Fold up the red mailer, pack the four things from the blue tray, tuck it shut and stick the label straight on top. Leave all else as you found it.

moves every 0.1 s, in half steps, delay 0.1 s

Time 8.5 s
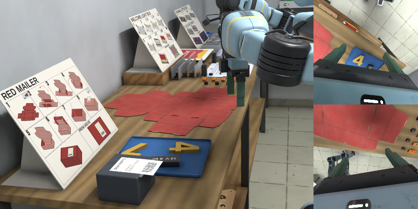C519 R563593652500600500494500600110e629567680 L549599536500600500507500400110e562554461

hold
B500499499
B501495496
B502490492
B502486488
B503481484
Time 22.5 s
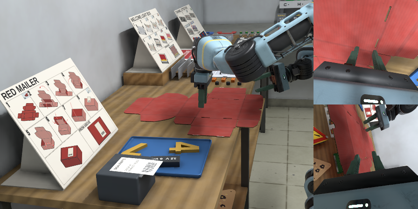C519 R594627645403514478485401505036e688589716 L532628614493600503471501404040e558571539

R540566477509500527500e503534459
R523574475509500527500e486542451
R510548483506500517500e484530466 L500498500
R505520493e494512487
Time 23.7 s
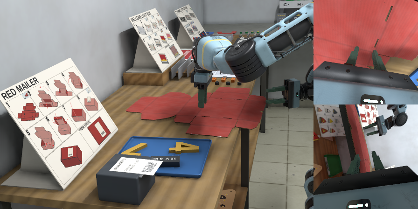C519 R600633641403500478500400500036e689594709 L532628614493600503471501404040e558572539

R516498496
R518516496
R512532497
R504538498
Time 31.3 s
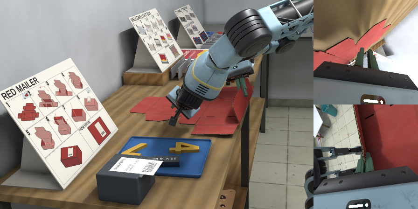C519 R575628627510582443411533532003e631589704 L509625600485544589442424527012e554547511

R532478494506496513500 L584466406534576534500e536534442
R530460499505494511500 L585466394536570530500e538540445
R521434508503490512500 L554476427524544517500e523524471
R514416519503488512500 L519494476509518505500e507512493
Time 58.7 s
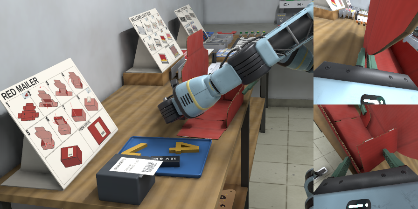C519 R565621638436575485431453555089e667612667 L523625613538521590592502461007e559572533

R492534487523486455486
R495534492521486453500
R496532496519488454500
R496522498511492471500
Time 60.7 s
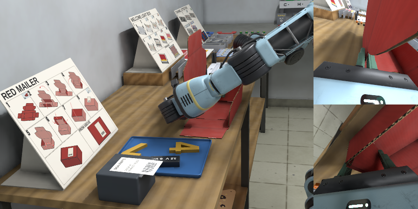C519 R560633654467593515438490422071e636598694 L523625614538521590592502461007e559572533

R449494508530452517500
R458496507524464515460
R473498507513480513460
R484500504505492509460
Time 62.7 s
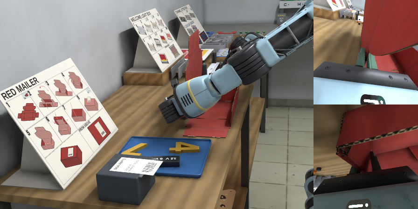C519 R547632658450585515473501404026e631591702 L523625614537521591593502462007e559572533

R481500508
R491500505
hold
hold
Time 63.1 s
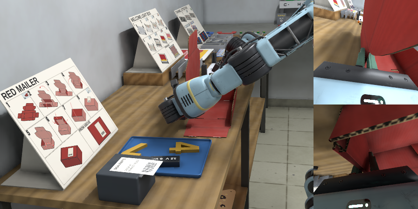C519 R545632659449585514474500403018e631590702 L522625613535521591593502464007e559572532

R496500502502504500500
hold
hold
hold
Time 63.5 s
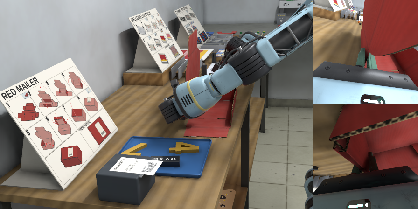C519 R545632660450585514474500404017e631590702 L522625613535521591593502464007e559572532

hold
R499500506502500500500
R499500510502498500500
R502502514502498500500
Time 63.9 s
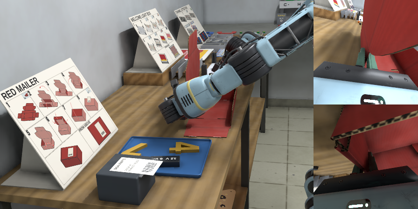C519 R545632660449585513475500403012e631590703 L522625614535521591593502464007e559572532

R501502512502498500500
R499502508
hold
hold
L504500496504496496512
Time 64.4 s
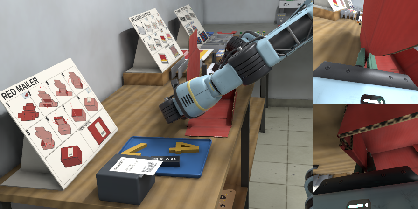C519 R545632662450585514476502403009e631590704 L522625614535521591593502463008e560572532

L501500492507486491530
L496498482507482489500
L491494473507482491521
L486498443503488494500
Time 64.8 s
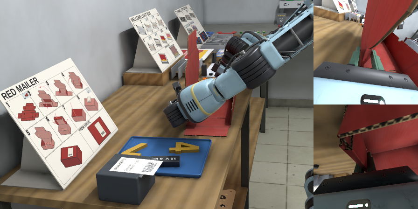C519 R545632662450585514476501403009e632589704 L522625612526516595596498474044e562574524

L486500415502496496475
L516500408496500500500
L551500418492500505500e527470396
L573498419491500509500e536462387
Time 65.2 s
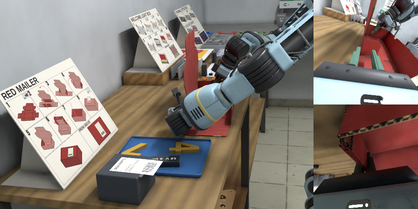C519 R545632662450585514476501403009e632589704 L523625595523516596597496478020e566571507

L585500412491502509500e548458388
L593502411489502511500e554456393
L600500420489500511500e559452403
L608498442491500509500
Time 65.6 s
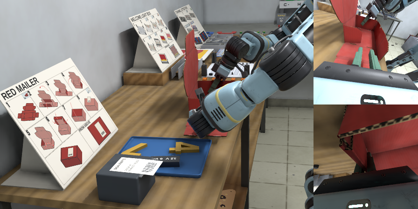C519 R545632662450585514476501403009e631590704 L542625576521525594597502478020e577561484

L617498467493502507500
L598500515
L557500574
L504500592500500498519
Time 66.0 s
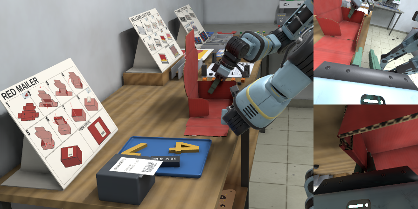C519 R545632662450585514476501403009e632590704 L564625577520530593597506477020e584558477

L459496563497500494500
L442496543501500492527e459512543
L451498550507500491500
L473500565513500492500
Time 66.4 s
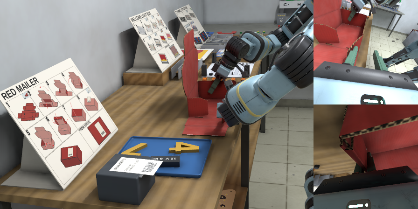C519 R545632662450585515474502403009e631589704 L556625588521529593597502477055e576563487

R500502498498496502500 L494500573517500494500
L508500570518500496500
L516500557514500500500
L518500538510500501460
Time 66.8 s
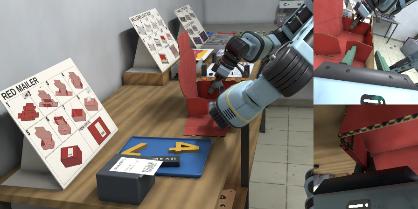C519 R545632662449585513476501403009e632589704 L555625603523517596597501477055e575572496

L517500522504500498460
L511500511500500498460
L507500505500500498462
hold
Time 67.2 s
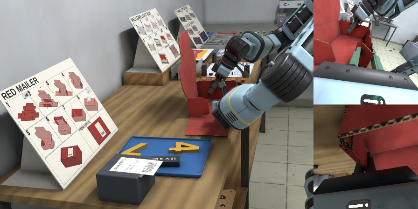C519 R545632662450585514475501403009e632589704 L559625607523514596597500477010e575574497

hold
hold
hold
hold
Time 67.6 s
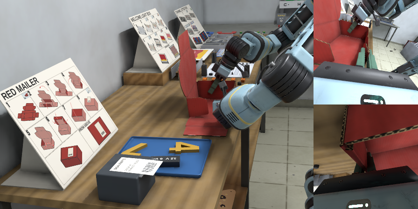C519 R545632662449585514476501403009e632589704 L558625607522514597598501478007e575574497

hold
L498502496500502498513
L493504491500504500530
L488504481
L485504472500502500522
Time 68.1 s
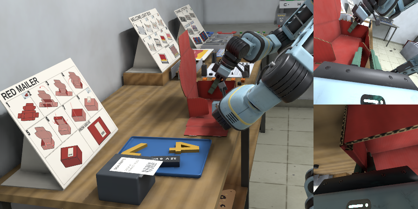C519 R545632662449585514476501403009e632589704 L557625605523514596597501477037e575574497

L479502442e503480475
L476502416500496500460e513472458
L465496423495470492460
L458496446490444481460
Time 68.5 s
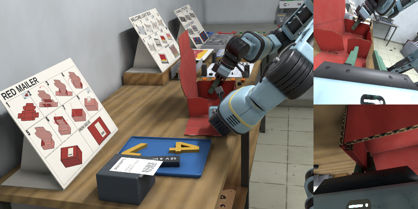C519 R545632662449585514476501403009e632590705 L550625590509515598600497491021e579569488

L455494457489432475472
L455496459489430475500
L464498464490442479500
L475498471492458485500
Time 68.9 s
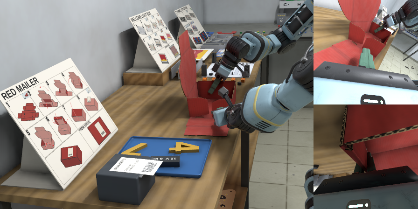C519 R545632662449585514476501403009e632590704 L542624582471524593593483533000e592568477

L477498474494464487500e549516484
L479500476494466487500
L479500478494466487500
L479500474494466485500
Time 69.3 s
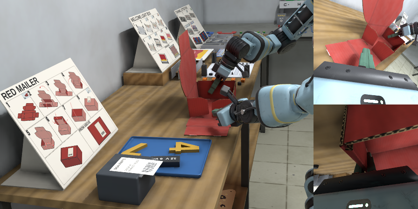C519 R545632662449585514476501403009e632589704 L538624577452531582579476556000e605574475

L479500470494464485500e585560519
L478498466492464481500
L473500459492462463500
L471502453494460446500
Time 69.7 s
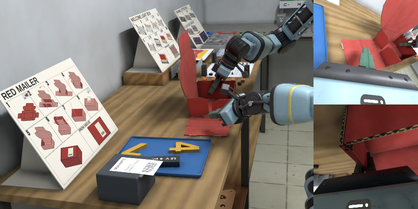C519 R545632662449585514476501403009e632590704 L534624570440546565556467576000e618583478

L472502451493460438500
L477502452493460434500
L478502452493460434500
L480502450495462434500e441490513
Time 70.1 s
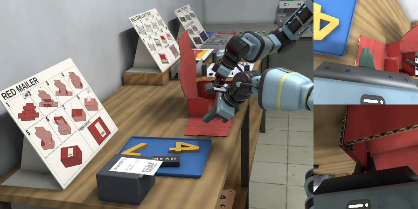C519 R545632662449585514476501403009e632590704 L528624559452575545512454588000e609582479

R500502502492500503500 L483500454509468437500e455488509
R500502504484500504500 L486500463528474443500e470490503
R501500506482500504500 L492516483542478447500e487508512
R501500506482500504500 L498532504549482450500e497530527
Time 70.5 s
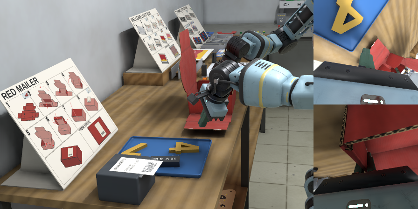C519 R546632663448585506476492403009e635590707 L525625552478582552471443577000e603581481

R501500506482500504500 L502538520547484456500
R501500506482500504500 L507538525540486465500
L506522517524492479500
L503508508
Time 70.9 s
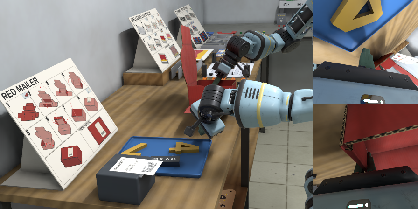C519 R546632664445584497477481405009e639590710 L526632556492568573449435556000e603588488

hold
hold
L508498539
L518492574500502502515
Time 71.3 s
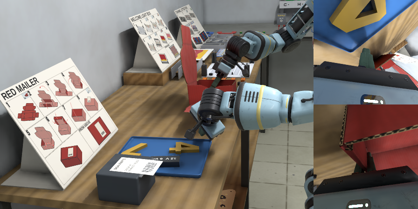C519 R546632664445584497477482404009e638590710 L527632559492568573449435556000e602589489

L519462578512512513500
L513432563521522524533
R500500498510500499500 L512434557519526530500
R499502494522500496500 L512452557514526533524
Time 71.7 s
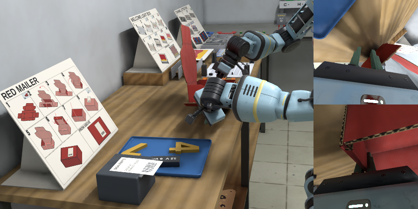C519 R546632664446584499477484404009e638590709 L530621574493559580467423554037e602592493

R497502492526500495500 L513470565508526535500
R499502492526500495500 L514480573504526536509
R500502496516502496500 L515492583502526538500
L514498589500524536506
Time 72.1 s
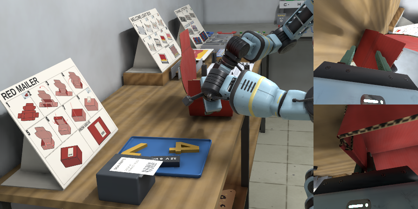C519 R545632662449585513477501403009e632589705 L534617592494554584504416554065e600595499

R500502500502502500500 L516500593491516525500
L514496589481506512500
L509500559469502508500e459500549
L504506532459502509503
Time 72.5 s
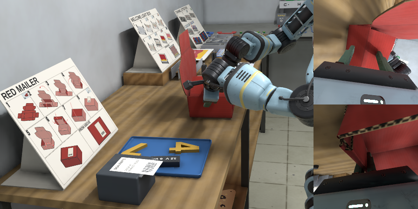C519 R545632663449585513476501403009e632589705 L536616606493564577515425564065e593597510

L498514514453498513500
L497520508453496515500
L495522507456494519500
L492524505456494521500
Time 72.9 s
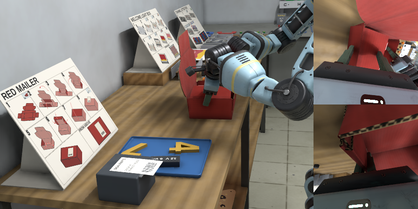C519 R545632662449585514476502403009e632589705 L536620609482584552521452585068e584595517

R500502498 L490526503459494525500
L488528501459494527494
L486534498459494529500e491504543
L481542492461496529490e494506539
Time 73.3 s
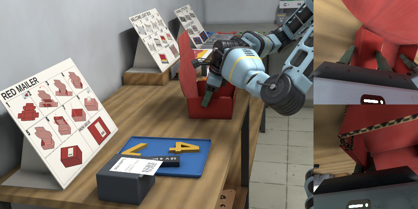C519 R545632662449585514476502403009e631589704 L534624610463589525524483596062e580594526

L476544487472496523500
L474536485486498520460
L479518478493500513460
L489508475498500504460
